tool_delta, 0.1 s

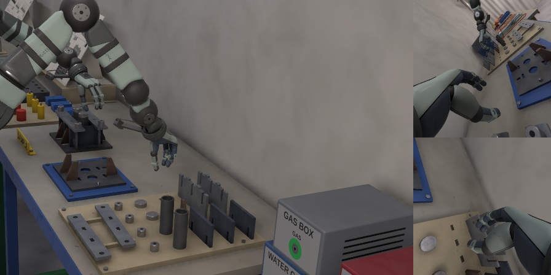R -77 657 1649, 1 100 1, 56 -2 83, 27, tips 13 19 105, 20 59 105, 6 59 105, -8 34 55. L -327 625 2034, 26 94 -23, -70 35 63, 50, tips 13 -8 104, 20 -70 105, 5 -71 106, -8 -34 55. Base. Camera 1645, 2 33 94, 100 -7 0

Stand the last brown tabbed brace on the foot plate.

R444485506501500530499t500500500i500500500m500500500 L500500500t500500500i500500500m500500500r500500499 B500500500
